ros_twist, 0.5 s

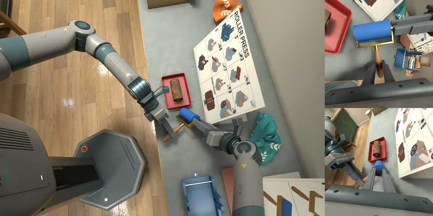R 633 -117 107, -13 70 -70, 77 -38 -52, 24. L 514 -95 53, 13 -70 -71, 13 -69 71, 23. Base. Camera 458 -199 890, 9 26 -96, 87 -49 -5

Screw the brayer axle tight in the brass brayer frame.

right_twist: {linear: {x: 0.000, y: 0.001, z: 0.001}, angular: {x: 0.03, y: -0.16, z: 0.16}}
right_gripper: {position: 0.037}
left_twist: {linear: {x: 0.000, y: 0.000, z: 0.000}, angular: {x: 0.00, y: 0.00, z: 0.00}}
left_gripper: {position: 0.000}
cmd_vel: {linear: {x: 0.000, y: 0.000}, angular: {z: 0.000}}
